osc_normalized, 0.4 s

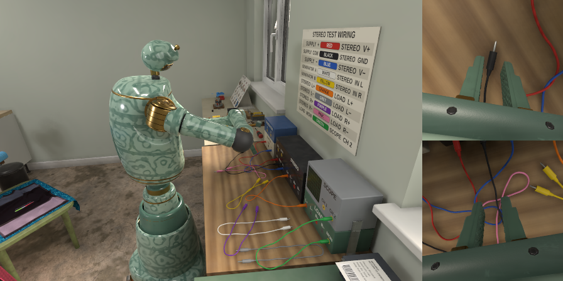R 513 -71 128, 39 -9 -91, -21 -98 0, 23. L 535 156 51, 34 24 -91, 53 -85 -2, 23. Base. Camera 54 -1134 707, 20 89 -41, 97 -24 -7

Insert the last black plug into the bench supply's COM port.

[0.000, 0.000, 0.000, 0.000, 0.000, 0.000, 0.59, 0.001, -0.003, -0.018, 0.000, 0.000, 0.000, 0.58, 0.000, 0.000, 0.000]
